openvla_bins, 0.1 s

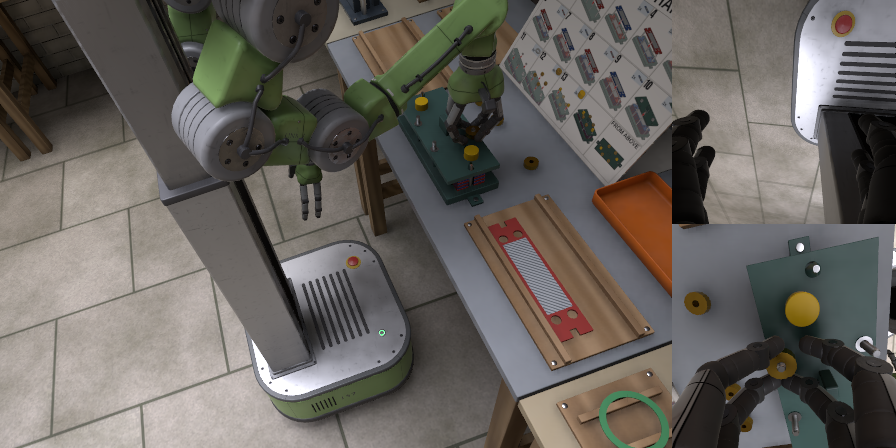R 261 -179 1004, 15 61 78, -98 20 3, 12, tips 19 -7 145, 18 21 145, -18 4 146, -18 -9 147. L -88 -85 1453, -12 57 82, 30 80 -52, 126, tips 18 74 147, 18 -74 147, -18 -74 147, -18 74 147. Base. Camera 1601, -15 -60 -78

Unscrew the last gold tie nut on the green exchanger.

128 128 128 121 101 93 0 128 134 123 128 120 121 128 121 119 128 135 118 128 128 128 128 128 128 255 128 128 128 128 128 128 128 128 128 128 128 128 128 128 128
